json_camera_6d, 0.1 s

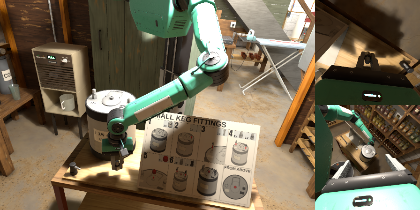R -219 -613 916, 25 93 -27, -65 -5 -76, 110. L -158 238 811, -10 87 47, -97 1 -23, 18. Base. Camera 687, 8 -87 -49
{"right": {"position": [-0.219, -0.613, 0.916], "rotation": [0.722, -0.359, -0.592, -0.647, -0.046, -0.761], "gripper": 0.110}, "left": {"position": [-0.158, 0.238, 0.811], "rotation": [0.209, 0.484, -0.849, -0.973, 0.014, -0.232], "gripper": 0.018}, "base": [0.000, 0.000, 0.000]}

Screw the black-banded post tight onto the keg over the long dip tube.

{"right": {"position": [-0.219, -0.613, 0.916], "rotation": [0.722, -0.359, -0.591, -0.647, -0.047, -0.761], "gripper": 0.110}, "left": {"position": [-0.156, 0.203, 0.774], "rotation": [0.162, 0.446, -0.880, -0.977, -0.053, -0.207], "gripper": 0.000}, "base": [0.000, 0.000, 0.000]}
